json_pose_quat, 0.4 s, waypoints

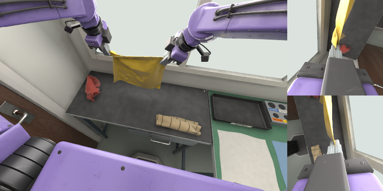R 515 11 1131, 23 43 -87, 97 -1 25, 5. L 518 267 1132, 26 0 -97, -97 1 -26, 2. Base. Head 12 58. Camera 118 15 1478, 52 11 -85, 21 -98 0
{"right": {"position": [0.515, 0.011, 1.131], "rotation": [0.064, -0.669, -0.700, -0.242], "gripper": 0.005}, "left": {"position": [0.518, 0.267, 1.132], "rotation": [0.092, -0.697, 0.705, -0.093], "gripper": 0.002}, "base": [0.000, 0.000, 0.000], "head": [0.211, 1.013]}

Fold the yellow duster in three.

{"right": {"position": [0.515, 0.010, 1.131], "rotation": [0.064, -0.671, -0.696, -0.245], "gripper": 0.000}, "left": {"position": [0.518, 0.266, 1.132], "rotation": [0.089, -0.696, 0.706, -0.095], "gripper": 0.000}}
